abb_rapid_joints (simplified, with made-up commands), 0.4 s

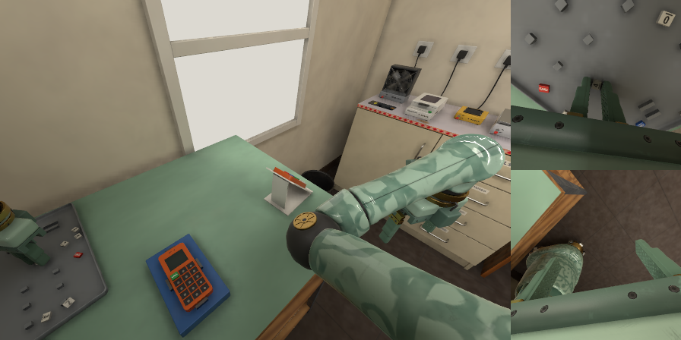R joints 73 -21 67 120 50 149 29, 402 -424 47, 0 0 -100, 2 -100 0, 110. L joints 75 63 -63 92 114 -112 44, 530 406 21, 0 0 -100, 32 95 0, 17. Torso joints 218. Base. Camera 204 -18 461, 75 -17 -63, -21 -98 0
T_ROB_R: MoveAbsJ [73.2,-21.0,66.6,120.1,49.6,148.6,29.2], v10, fine, tool0;
T_ROB_R: g_MoveTo 110.0;
T_ROB_L: MoveAbsJ [75.2,62.5,-63.0,92.0,113.7,-112.0,43.9], v10, fine, tool0;
T_ROB_L: g_MoveTo 17.3;
Set_torso [217.9];
Set_base [0.0,0.0,0.0];

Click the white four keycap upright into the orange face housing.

T_ROB_L: MoveAbsJ [75.0,62.3,-63.0,91.7,113.4,-111.7,43.6], v10, fine, tool0;
T_ROB_L: g_MoveTo 0.3;
Set_base [-0.1,0.1,0.0];
